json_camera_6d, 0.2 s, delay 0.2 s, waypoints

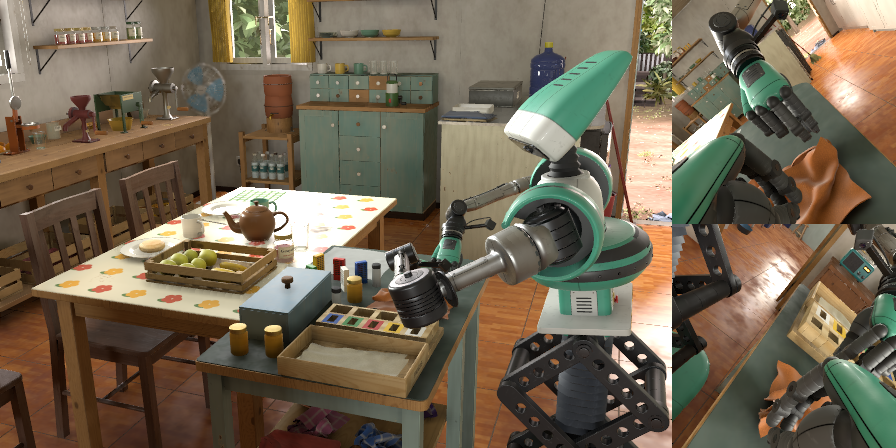R 321 177 1952, -1 98 22, -34 20 -92, 0, tips 16 40 124, 24 52 125, 6 55 125, -10 40 66, -22 39 59. L 231 187 1853, 13 84 53, -34 54 -77, 0, tips 15 -41 125, 24 -52 126, 6 -53 125, -10 -40 66, -21 -39 59. Base. Camera 1594, -2 -96 -29
{"right": {"position": [0.321, 0.177, 1.952], "rotation": [0.940, 0.082, -0.332, -0.342, 0.203, -0.918], "gripper": 0.000, "thumb": [0.016, 0.040, 0.124], "index": [0.024, 0.052, 0.125], "middle": [0.006, 0.055, 0.125], "ring": [-0.010, 0.040, 0.066], "little": [-0.022, 0.039, 0.059]}, "left": {"position": [0.231, 0.187, 1.853], "rotation": [0.933, 0.078, -0.351, -0.335, 0.540, -0.772], "gripper": 0.000, "thumb": [0.015, -0.041, 0.125], "index": [0.024, -0.052, 0.126], "middle": [0.006, -0.053, 0.125], "ring": [-0.010, -0.040, 0.066], "little": [-0.021, -0.039, 0.059]}, "base": [0.000, 0.000, 0.000]}

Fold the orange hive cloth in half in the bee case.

{"right": {"position": [0.318, 0.182, 1.947], "rotation": [0.939, 0.082, -0.333, -0.343, 0.211, -0.916], "gripper": 0.000, "thumb": [0.017, 0.057, 0.118], "index": [0.022, 0.044, 0.122], "middle": [0.006, 0.047, 0.122], "ring": [-0.010, 0.040, 0.065], "little": [-0.021, 0.039, 0.058]}, "left": {"position": [0.269, 0.203, 1.859], "rotation": [0.934, 0.076, -0.349, -0.330, 0.556, -0.763], "gripper": 0.000, "thumb": [0.018, -0.063, 0.115], "index": [0.020, -0.039, 0.120], "middle": [0.005, -0.041, 0.119], "ring": [-0.010, -0.040, 0.063], "little": [-0.021, -0.039, 0.057]}, "base": [0.000, -0.001, 0.000]}
